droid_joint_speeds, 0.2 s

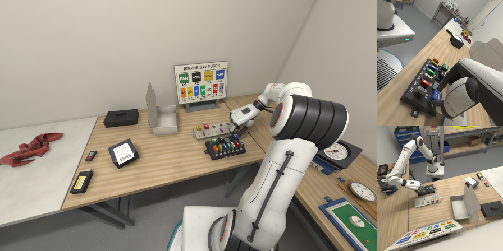R joints 25 25 89 -7 112 -171, 535 -107 79, 1 3 -100, -24 97 3, 15, tips 21 41 177, 22 89 178, 9 64 89, -14 60 80, -31 59 72. Torso joints 430. Base. Camera 24 158 641, 72 2 -69, 3 -100 0

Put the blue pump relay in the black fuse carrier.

[-0.01, -0.05, -0.09, -0.08, 0.16, -0.01, 0.82, 0.000, -0.027, 0.000, 0.000, 0.037, 0.000, -0.002, -0.002, 0.024, 0.001, -0.012, 0.027, -0.003, -0.009, 0.017, 0.000, 0.000, 0.000, 0.00]
